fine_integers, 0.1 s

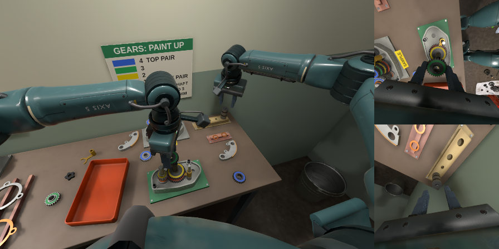R 585 -333 109, 17 -16 -97, 68 73 0, 39. L 369 -46 130, 0 1 -100, -89 45 1, 46. Base. Camera 109 -23 497, 70 -20 -69, -27 -96 0
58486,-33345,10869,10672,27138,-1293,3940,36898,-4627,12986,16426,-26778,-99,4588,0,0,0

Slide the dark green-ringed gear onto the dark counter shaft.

58472,-33311,10868,10670,27136,-1290,3940,36351,-5860,12227,16449,-26749,-57,3639,-1,1,0
